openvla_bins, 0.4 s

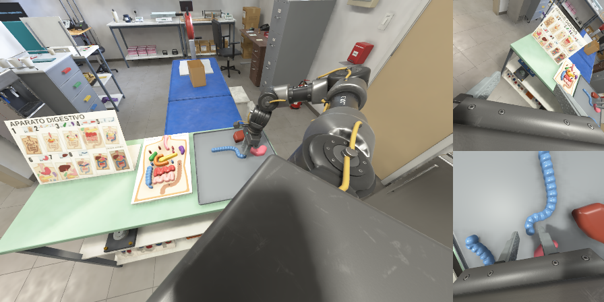R 94 -9 780, -24 67 70, -14 -74 66, 39. L -526 332 72, -36 -10 93, 71 -67 20, 110. Base. Head -50 49. Camera 1487, 0 -66 -75

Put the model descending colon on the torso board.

130 130 131 129 127 128 91 128 128 128 128 128 128 255 128 128 128 128 128
